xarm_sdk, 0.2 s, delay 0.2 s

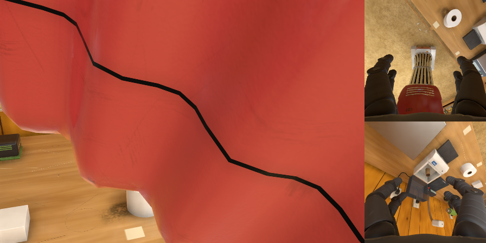R 427 -507 1117, 40 2 -91, -3 100 1, 90, tips 18 -55 147, 18 51 147, -18 51 147, -18 -51 147. L 461 -28 1165, 0 0 -100, 0 -100 0, 126, tips 18 74 147, 18 -74 147, -18 -74 147, -18 74 147. Camera 281 330 1243, 39 -85 -36, -90 -43 3
right.set_servo_cartesian([426.7, -506.8, 1117.2, 179.6, 23.8, -178.7])
right.set_gripper_position(607)
right.move_thumb(18.4, -55.5, 147.0)
right.move_index(18.4, 50.6, 147.0)
right.move_middle(-18.4, 50.6, 147.0)
right.move_ring(-18.4, -50.6, 147.0)
left.set_servo_cartesian([461.2, -28.2, 1164.8, 180.0, 0.1, 0.1])
left.set_gripper_position(850)
left.move_thumb(18.4, 74.0, 146.6)
left.move_index(18.4, -74.1, 146.5)
left.move_middle(-18.4, -74.1, 146.5)
left.move_ring(-18.4, 74.1, 146.5)

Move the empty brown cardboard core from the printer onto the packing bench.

right.set_servo_cartesian([450.7, -509.8, 1068.8, 179.7, 40.7, -177.6])
right.set_gripper_position(423)
right.move_thumb(18.4, -42.4, 147.0)
right.move_index(18.4, 33.1, 147.0)
right.move_middle(-18.4, 33.1, 147.0)
right.move_ring(-18.4, -33.2, 147.0)
left.set_servo_cartesian([452.9, -0.2, 1165.0, 180.0, 0.0, 0.1])
